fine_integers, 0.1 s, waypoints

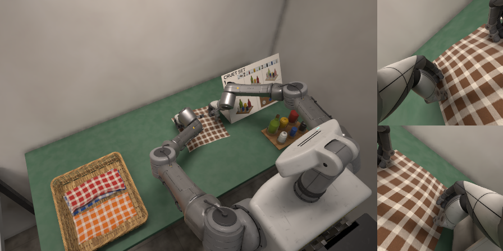R 754 -210 19, -9 1 -100, 99 -9 -9, 34, tips 15 27 134, 25 77 136, 6 77 136, -12 75 131. L 770 -9 19, -9 1 -100, -99 9 9, 34, tips 15 -27 134, 25 -78 136, 7 -75 135, -11 -75 131. Base. Camera -33 403 1165, 55 -30 -78, -50 -87 -1
75410,-21036,1890,-22693,-20767,891,3380,1468,2703,13428,2484,7721,13596,628,7684,13587,-1157,7541,13108,77011,-936,1897,20785,-22693,-1051,3362,1460,-2667,13449,2515,-7819,13566,658,-7480,13530,-1139,-7547,13146,0,0,0

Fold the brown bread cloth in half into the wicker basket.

74243,-20869,1454,-22613,-20713,1086,3165,1454,2715,13426,2500,7307,13535,646,7513,13526,-1156,7591,13107,75962,-938,1593,20689,-22603,-1359,3053,1460,-2675,13402,2473,-7238,13535,656,-7466,13529,-1138,-7619,13146,-9,30,0
